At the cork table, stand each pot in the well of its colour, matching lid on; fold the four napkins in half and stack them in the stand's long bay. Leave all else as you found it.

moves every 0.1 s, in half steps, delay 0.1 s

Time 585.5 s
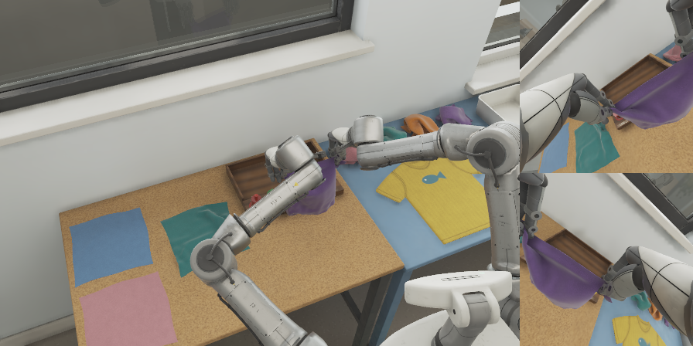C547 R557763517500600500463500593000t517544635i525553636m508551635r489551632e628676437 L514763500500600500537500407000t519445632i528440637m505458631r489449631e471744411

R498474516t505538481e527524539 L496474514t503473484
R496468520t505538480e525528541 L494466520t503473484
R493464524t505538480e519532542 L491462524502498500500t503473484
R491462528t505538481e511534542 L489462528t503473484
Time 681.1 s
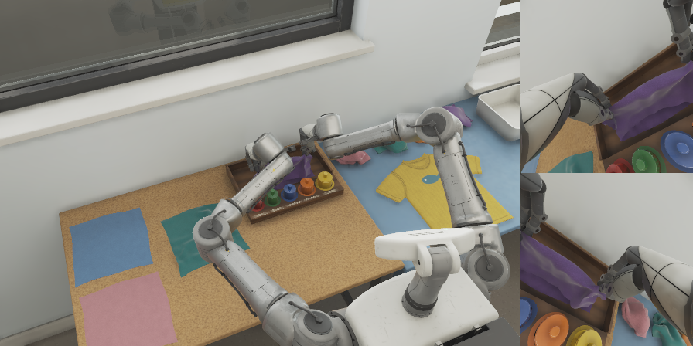C547 R540801563500600500463500593000t518549632i526556636m506553631r489551631e622715497 L498802546500600500537500407000t518451634i523437633m506446636r489444632e466765443

R504498494t503528485 L504498494t504466482
Rt503528485 Lt504466482
Rt503528485 Lt504466482
Rt503528485 Lt504466482
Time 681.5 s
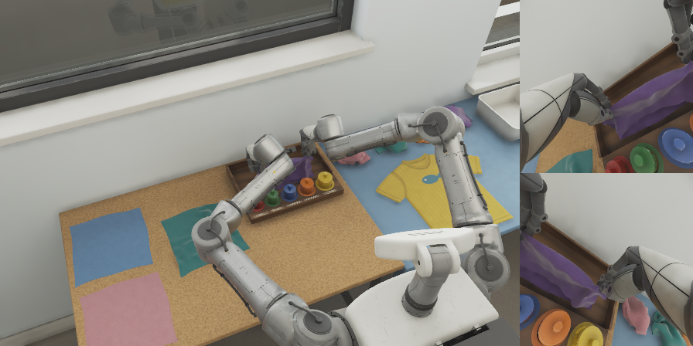C547 R541801562500600499463501593000t518549632i526556636m506553631r489551631e623715497 L498802545500600500537500407000t518451634i523437633m506446636r489444632e466765442

Rt503528485 Lt504466482
Rt503528485 Lt504466482
Rt503528485 Lt504466482
Rt503528485 Lt504466482
Rt503528485 Lt504466482
Rt503528485 Lt504466482
R502500496t503528485 L502500498t504466482
R502500494t503528485 L502500496t504466482
R504502492t503528485 L502502492t504466482e498496498
R504504490t503528485 L502502490t504466482e498500498
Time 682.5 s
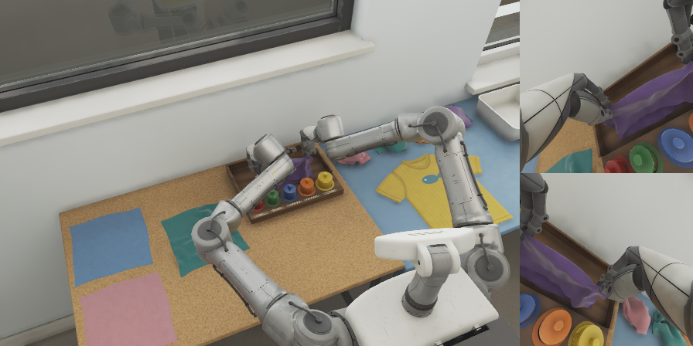C547 R541801562500600499463501593000t518549632i526556636m506553631r489551631e623715497 L498803545500600500537500407000t518451634i523437633m506446636r489444632e466765442

R504506492t503528485 L504504490500500498500t504466482e500508500
R502510494502498502500t503528485 L504510492t504466482e500512498
R500516498t503528485 L500512496t504466482e502508502
R500518502500500500500t503528485 L500514500t504466482
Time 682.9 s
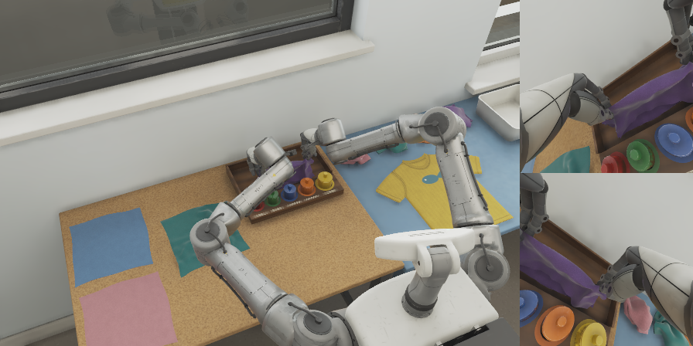C547 R541803561499600500462500593000t518548632i526556636m506553631r489551631e624715497 L499805543501600500537500407000t518451634i523437633m506446636r489444632e465766441

R498518504t503528485 L498516504t504466482
R498516506t503528485 L498516504t504466482
R498516506t503528485e484516504 L498516504t504466482
R498516506t503528485 L498516504t504466482
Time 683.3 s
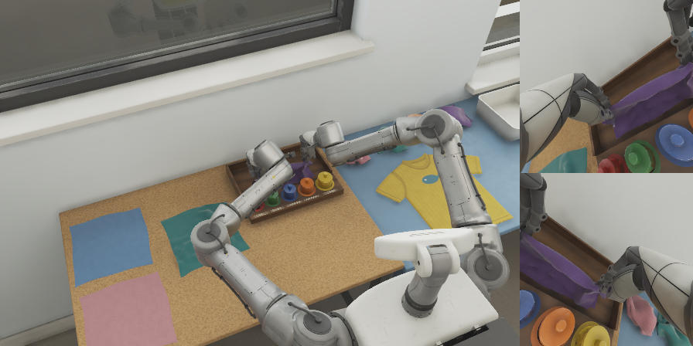C547 R541807562500600500463500593000t518549632i526556636m506553631r489551631e623718498 L498808544501600500537499407000t518451634i523437633m506446636r489444632e465767441

R496516506t503528485 L498514504t504466482
R498518508t503528485 L498514506502500500500t504466482
R498516508t503528485 L498514506t504466482
R496514508t503528485 L498514506t504466482
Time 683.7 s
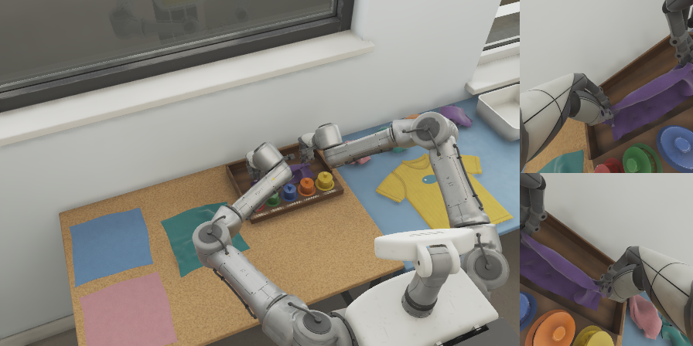C547 R540812564500600500463500593000t518549632i526556636m506553631r489551631e621721499 L498812546501600500537500407000t518451634i523437633m506446636r489444632e466769442

R496514508t503528485 L498514506t504466482
R496514510t503528485 L496514508t504466482
R496512512t503528485 L496512508t504466482
R494512510t503528485 L496512508t504466482
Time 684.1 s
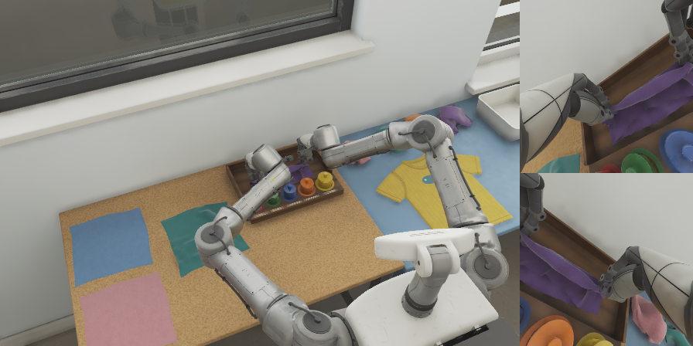C547 R539815567500600500463500593000t518549632i526556636m506553631r489551631e619725500 L497815548501600500537500407000t518451634i523437633m506446636r489444632e467771442

R494512510t503528485 L496512508t504466482
R494512512t503528485 L496512510t504466482
R496510512t503528485 L496510510t504466482
R496510512t503528485 L496510510t504466482
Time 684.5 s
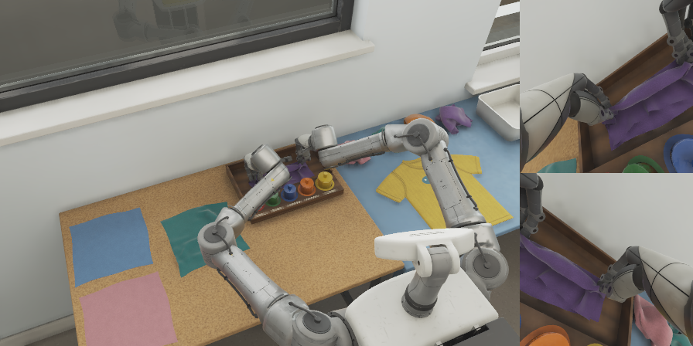C547 R537818570500600500463500593000t518549632i526556636m506553631r489551631e616729501 L496818551501600500537500407000t518451634i523437633m506446636r489444632e469773444

R496508510t503528485 L498508508t504466482
R496506508t503528485 L498504506t504466482
R498502506t503528485 L498502504t504466482
R500502502t503528485 L498500502t504466482
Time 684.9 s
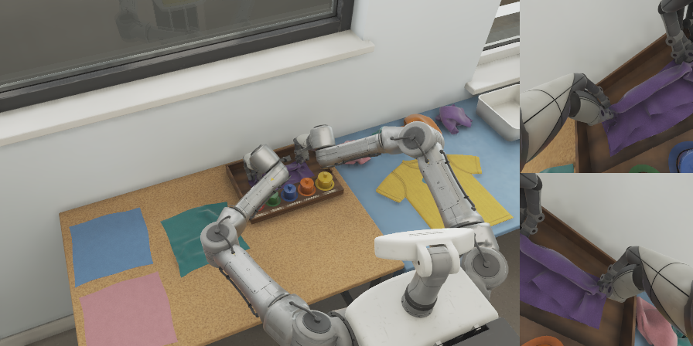C547 R536820572500600500462500593000t518549632i526556636m506553631r489551631e614732501 L495820553501600500537500407000t518451634i523437633m506446636r489444632e471774445

R502500500t503528485 L500500500t504466482
Rt503528485 Lt504466482
Rt503528485 Lt504466482
Rt503528485 Lt504466482
Rt503528485 Lt504467482
Rt502521489i495481492m500502501r500503501 Lt503473486i500507498m500509495r500498500
Rt499503498i498497498m500510503r500510501 Lt500494495i500499500m500496497r500491500
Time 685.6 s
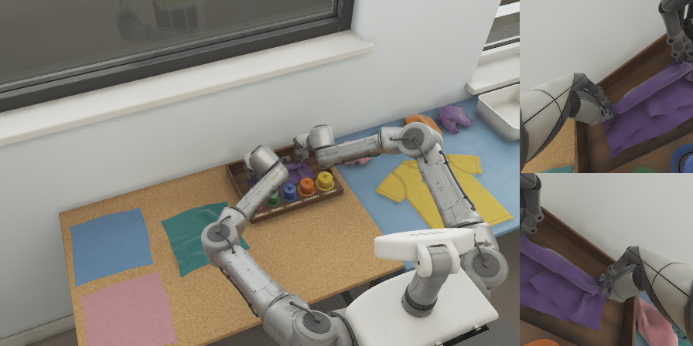C547 R536820573500600500463500593000t518548632i526556636m506554631r489552631e614733502 L495821553501600500537500407000t518451634i523437633m506446636r489444632e471774445

Rt497484501i501512499m500515503r500514500 Lt497515499i501493502m500489498r500485500
Rt497481502i501516500r500517500 Lt496521500i501492502m500483500r500490499
Rt497480502i500516499m500511502r500512500 Lt496525502i501492502m500483501r500491500
Rt499491501i500509499m500506501r500507500 Lt498511501i500497501m500491501
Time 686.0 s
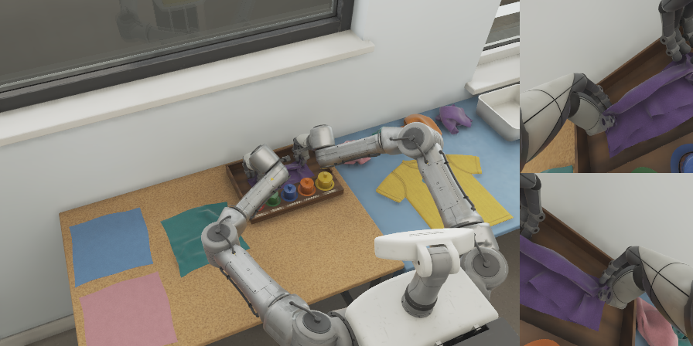C547 R536820573500600500463500593019t516533634i525568636m506568634r489569631e614733502 L495821553501600500537500407019t516466633i525429635m507432635r489431631e471774445

Rt500498500i500502499 Lt500502500m500498500
Rr500501500 Lt500498500r500499500
Lm500501500
Rt500501500
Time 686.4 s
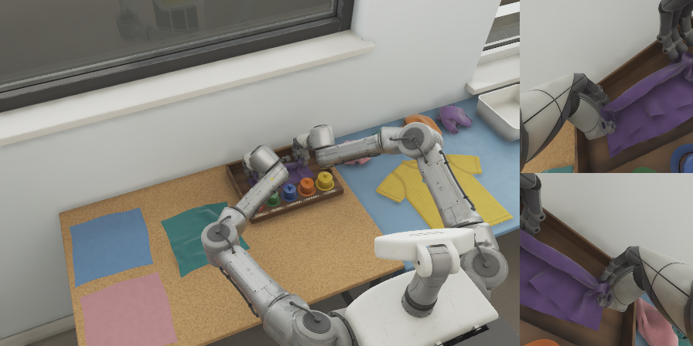C547 R536820573500600500463500593028t515528634i525573635m506573635r489573631e614733502 L495821553501600500537500407028t515472634i525427636m507427635r489427631e471774445

R500498498 L500498500
R500498500e486506498 L500498502
R500498502 L500498504
R498498502 L498498504
R498498502 L496498506
